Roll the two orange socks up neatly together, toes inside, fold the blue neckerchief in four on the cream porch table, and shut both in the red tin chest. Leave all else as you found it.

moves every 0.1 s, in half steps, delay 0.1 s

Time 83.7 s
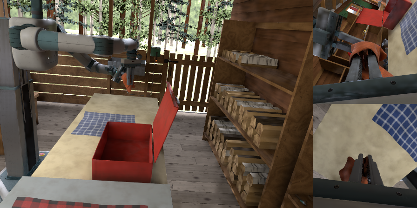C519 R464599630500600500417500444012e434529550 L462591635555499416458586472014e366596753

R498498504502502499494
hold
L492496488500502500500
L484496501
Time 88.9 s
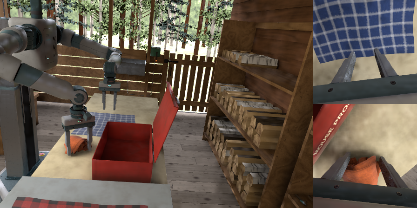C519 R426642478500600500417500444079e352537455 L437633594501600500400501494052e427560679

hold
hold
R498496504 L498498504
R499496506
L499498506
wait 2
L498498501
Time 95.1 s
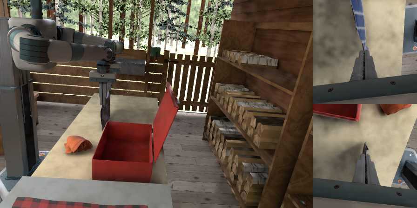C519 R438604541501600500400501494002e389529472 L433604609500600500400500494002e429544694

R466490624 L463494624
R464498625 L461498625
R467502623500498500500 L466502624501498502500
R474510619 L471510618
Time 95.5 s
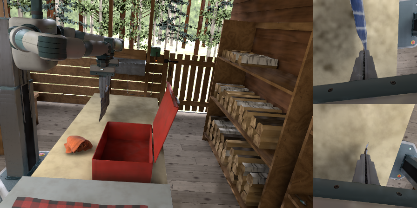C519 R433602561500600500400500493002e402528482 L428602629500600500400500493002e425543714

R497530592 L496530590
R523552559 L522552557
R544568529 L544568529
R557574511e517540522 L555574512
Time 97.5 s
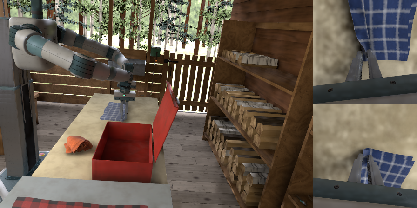C519 R462642581500600500400500492014e420550510 L457642649499600500400499493014e417562723

hold
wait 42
R500496500500500500516 L498498501500500500516
R507494500 L507496500
R518492503500500500515 L517494501500500500515
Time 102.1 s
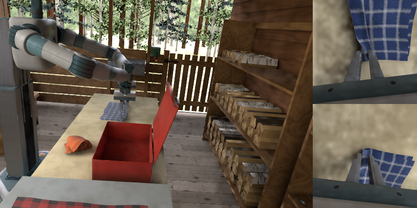C519 R463642581500600500400500492030e420550510 L457642649499600500400499493030e417562723

R531492504 L532492501
R544492505 L543492504
R551490505 L553488504
R553482504 L555482505
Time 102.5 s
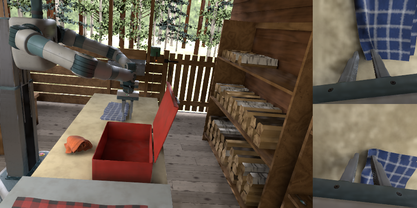C519 R468641581500600500400500492034e422550512 L463641649499600500400499493034e418561721

R545464504 L547464503
R535450503 L535450503501500497500
R522454500 L521454503
hold
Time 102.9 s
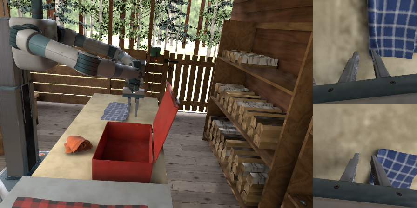C519 R476635582500600500400500492033e424547516 L471636649500600500400500493034e420558718

R502488499
hold
hold
hold
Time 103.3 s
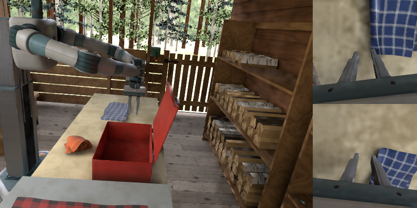C519 R477633582500600500400500492033e424546517 L472634650500600500400500493034e421556718

hold
hold
L497498499
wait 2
L466498488
L435500477
L410502470
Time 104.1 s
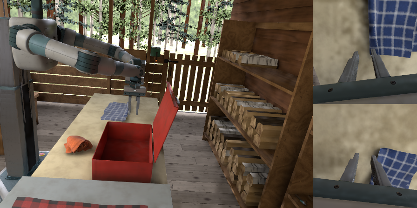C519 R477633582500600500400500492033e424546517 L469634649500600500400500493034e421556718

L402506470
L408514471
L417522475
L433532481
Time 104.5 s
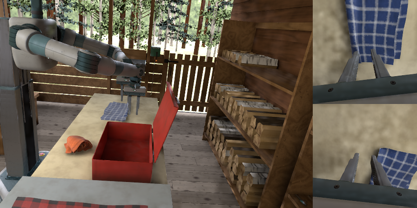C519 R477633582500600500400500492033e424546517 L455635644501600500400501493034e419559721

L449536487
L468534494
L483528496
L489518498500498500500
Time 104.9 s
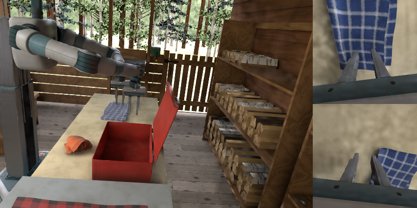C519 R477633582500600500400500492033e424546517 L447641642500600500400500493034e417563721

L487508494500496500500
L484502494500494500500
L484498494500494500500
L484498494500494500500
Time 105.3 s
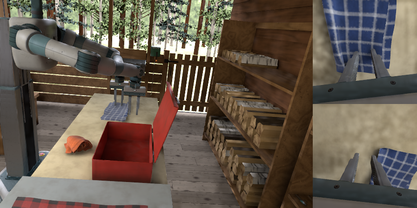C519 R477633582500600500400500492033e424546517 L445643641500600500400500490034e417565720

L484498494500494500500
L484498494500494500500
L484498494500494500500
L488498496
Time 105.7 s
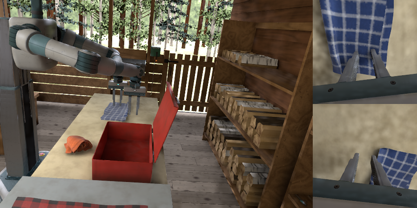C519 R477633582500600500400500492033e424546517 L443643640500600500401500487034e417566720

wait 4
L497500499
hold
hold
hold
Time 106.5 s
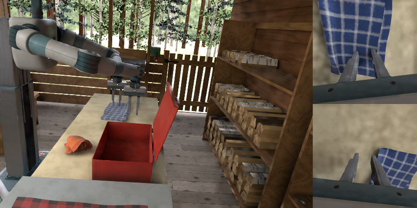C519 R477633582500600500400500492033e424546517 L442643639500600500401500486034e417566720

L496500500
L494500499e502496499
L489500498500498500500
L485500495500496500500
L481500493500494500500
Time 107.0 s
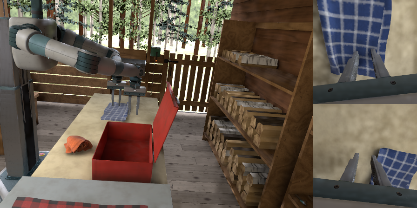C519 R477633582500600500400500492033e424546517 L441643639500600500401500485034e417566720

L480500491500494500500
L480500491500494500500
L481500493500494500500
L485500495
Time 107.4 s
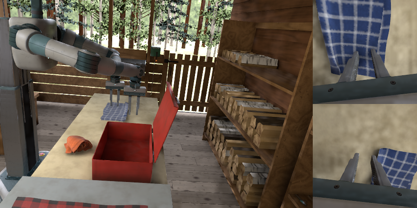C519 R477633582500600500400500492033e424546517 L438643637500600500402500482033e417566719

hold
hold
hold
L498482501
L504468502500502500505
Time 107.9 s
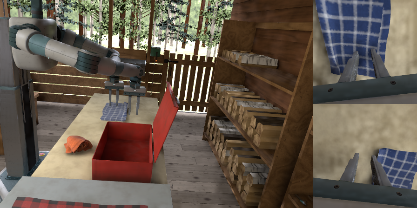C519 R477633582500600500400500492033e424546517 L437643637500600500402500481033e417567719

L523462509500504500500
L541468516500508500510
L558476524500512500500
L566486529500514500504
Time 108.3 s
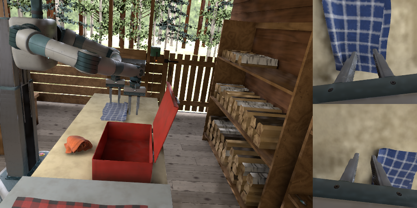C519 R477633582500600500400500492033e424546517 L440638638500600500402500483044e418564720

L566494529499514498500
L558504524499512498500
L541516516
L523524509
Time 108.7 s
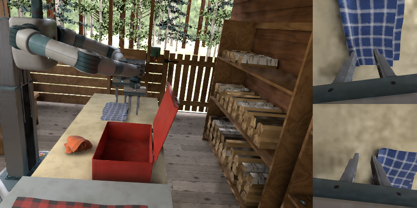C519 R477633582500600500400500492033e424546517 L451637642500600500400500490048e418561721

L507526503
L500522500
L497518499
L497514499500500500505
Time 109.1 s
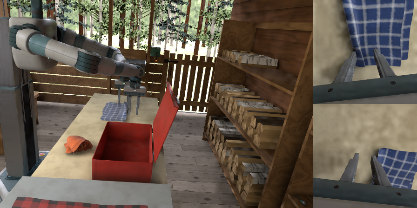C519 R477633582500600500400500492033e424546517 L454641644500600500400500492048e418562720

L496510500
L494504499500498500504
L493502500
L490502499500496500504
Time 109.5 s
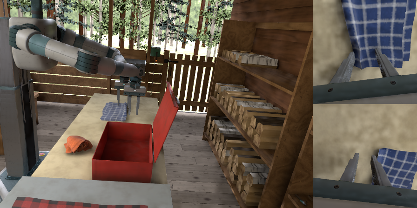C519 R477633582500600500400500492033e424546517 L453643643500600500400500492056e418563720

hold
L490502499500496500504
L490502499500496500500
L490502499500496500505
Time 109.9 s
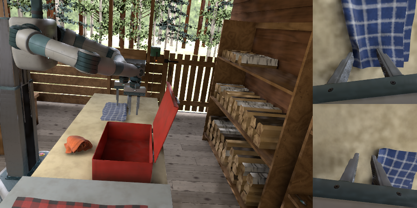C519 R477633582500600500400500492033e424546517 L452643643500600500401500490064e417564720

L490502499
L490502499500496500504
L490502499
L490502499500496500500
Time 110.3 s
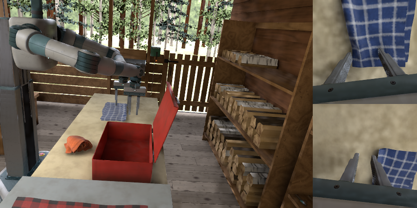C519 R477633582500600500400500492033e424546517 L451643643500600500401500488072e417564720

hold
hold
hold
R486494500500492500504 L496488500
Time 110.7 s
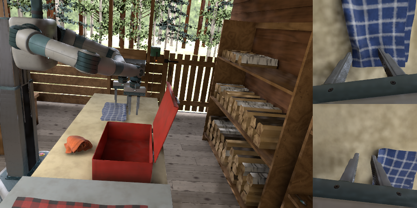C519 R477633582500600500400500492033e424546517 L451643643500600500401500486072e417564720

R466490498500480500514 L497476499500498500500
R431482497499458498500 L503468501500490500500
R401476497499438498510e481480455 L512468500500480500503
R381474503499424498500e479476452 L524466497500460500500
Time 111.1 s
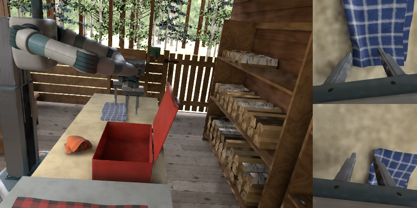C519 R472632581500600500402500483047e423545514 L451641643500600500401500485073e417563720

R372474508499418498510e480480458 L538460492500442500500
R369482518498416501500e486486471 L547458484501428502500
R368486528498416501510e493492485 L548458471501422502500
R372492542498416501500e504496507 L541468457501420502500
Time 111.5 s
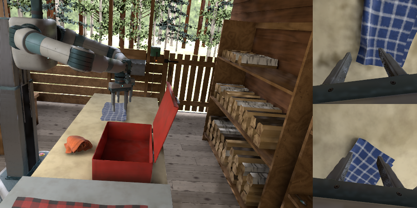C519 R453628582502600500418501442068e420541506 L456635642499600500409499458076e419561718

R378500554498414501500e516500528 L530478443500420500503
R394510575500414500500 L517490434502420499500
R414520591500416500500 L505500430502420499500
R446532608500416500500 L492510429501418502500
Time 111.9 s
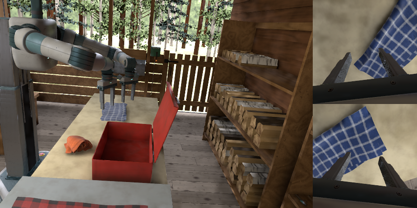C519 R433628590502600500455501411078e421541509 L462631633498600500437499422076e423561708

R475538613498420501500 L486516430501418502500
R498534596497434499500 L480520432501418502500
R507526569499452498500 L475520435500422500500
R506514539 L475518447500436500500
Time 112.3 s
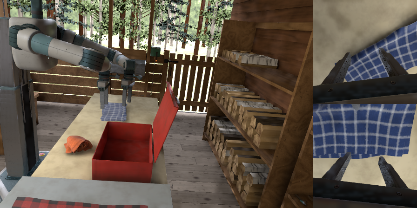C519 R427634607502600500498500400078e428544526 L461633622497600500479499402079e424565698

R503506515502488499500 L481512462502454499500
L489506479500474500500
hold
R498498501
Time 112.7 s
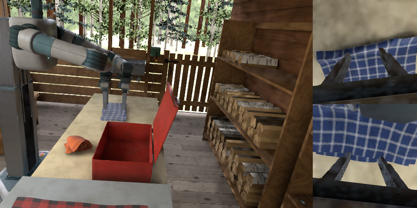C519 R428636612503600500510500401078e429546531 L458636614497600500509500400079e423569692

hold
hold
hold
R499520503500502500500 L498520501502504499500
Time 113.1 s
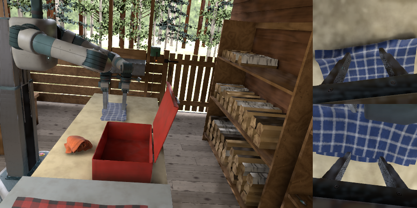C519 R428636612503600500510500401078e429546530 L458636614497600499511499401079e423569692

R502540503500504500500 L500540500502506499500
R502546503 L500548500
R501538502500504500488 L500538500500502500487
R498522501 L498522501
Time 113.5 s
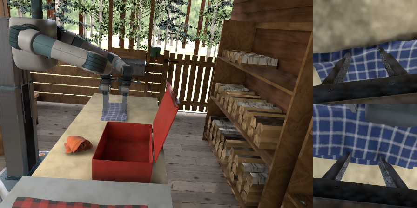C519 R429642612503600500509500400078e429549531 L458642614497600500508500400078e423571691

R498510501500502500476 L497510499499502498490
L497504502500500500490
R500506500500500500490 L498504501500500500490
R500506500500500500490 L498504501500500500490
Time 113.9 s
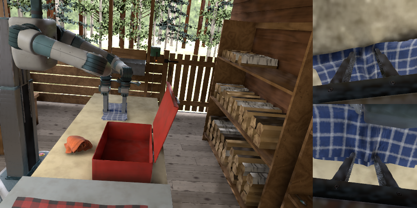C519 R429643613503600500508500400043e429550532 L458643614498600500508500400055e422572691

R500506500500500500490 L498504501500500500490
R500506500500500500490 L498504501500500500490
R499506498500500500490 L498504501500500500490
R499506498500500500490 L498504501500500500490
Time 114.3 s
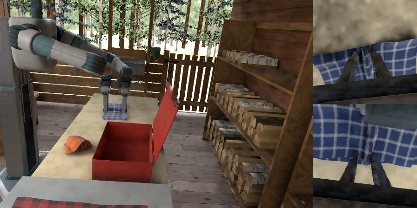C519 R429643613503600500508500400025e429550532 L458643614498600500508500400036e422572691

R497506499500500500490 L498504501500500500490
R497506499500500500490 L497504502499500503490
R498506501500500500492 L497504502499500503490
R498506501500500500492 L497504502500500500491
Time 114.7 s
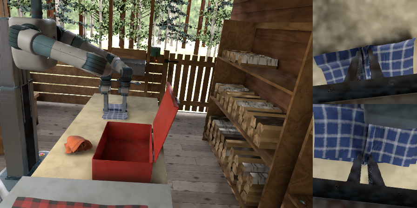C519 R429643612503600500508500400012e429550532 L458643614498600500508500400017e422572691

R498506501500500500494 L498504501500500500491
R498504501500500500494 L498504501500500500495
R498506501500500500494
hold
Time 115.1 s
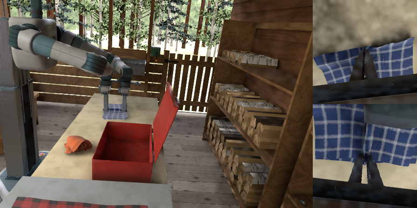C519 R429643612503600500508499400011e429550532 L458643614498600500508500400003e422572691

hold
R498498501
hold
L497504502
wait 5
R498500501500500500510
R498500501500500500507
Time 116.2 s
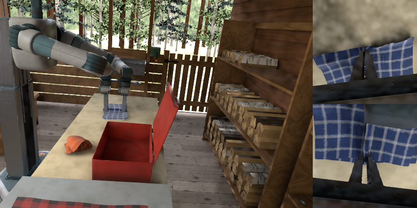C519 R429643613503600500508499400011e429550532 L458643614498600500508500400003e422572691

R499498498500500500511
R500492496
R499488491500500500514
R499488491
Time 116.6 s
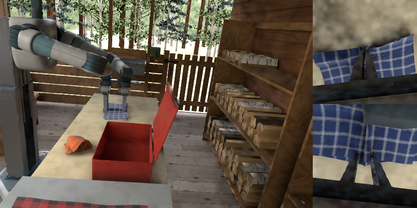C519 R429643612502600500508500400032e429550532 L458643614498600500508500400003e422572691

R499494491
R498506494
R498516497500500500489
hold
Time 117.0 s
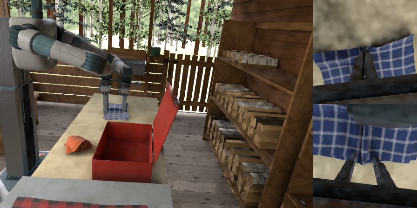C519 R429642611502600500508500400046e428549530 L458643614498600500508500400003e422572691

R500508500502500499479
hold
R500506500500500500490
R498506501500500500490
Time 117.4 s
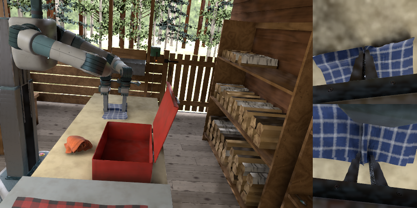C519 R429643611503600500508500400023e428550529 L458643614498600500508500400003e422572691

R498506501500500500493
R498506501500500500493
R498506501500500500494
R498506501500500500494
R498506501500500500494
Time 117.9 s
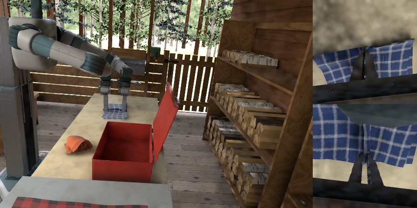C519 R429643610503600500508500400012e428550530 L458643614498600500508500400003e422572691

hold
hold
R498500501
R498496501500500500516
R498494501
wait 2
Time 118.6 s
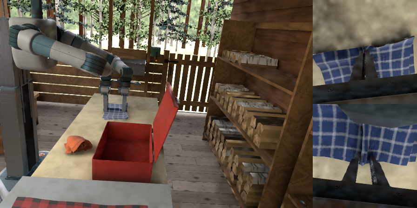C519 R429643610502600500508500400028e428550530 L458643614498600500508500400003e422572691

hold
R504498502
R511498502
R516498502
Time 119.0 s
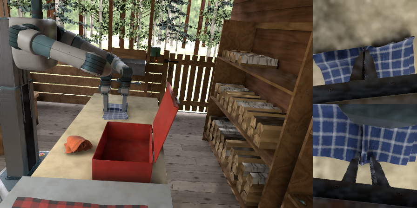C519 R429642611502600500508500400028e428550530 L458643614498600500508500400003e422572691

R517500501
R513500501
hold
hold
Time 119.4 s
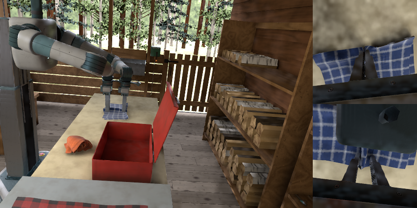C519 R432642611502600500508500400028e428550530 L458643614498600500508500400003e422572691

R498498501
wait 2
R493494504500500500515
R489492509500500500529
R487492513
R487496513
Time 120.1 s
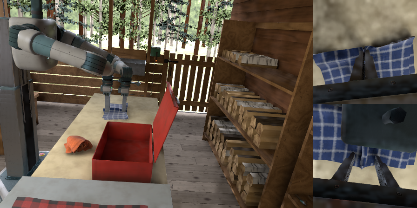C519 R431642611502600500508500400057e429549530 L458643614498600500508500400003e422572691

R489500509
R493504504
R497510502
R498514501500500500489
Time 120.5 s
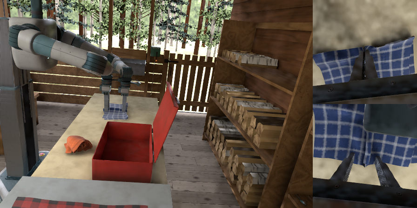C519 R430642613502600500508500400057e429550532 L458643614498600500508500400003e422572691

hold
R498506501500500500488
hold
R497504499500500500490
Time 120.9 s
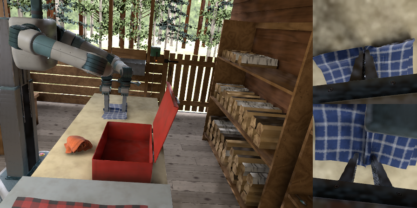C519 R430643613502600500508500400034e429551532 L458643614498600500508500400003e422572691

R497504499500500500490
R497504499500500500490
R497504499500500500490
R497504499500500500492
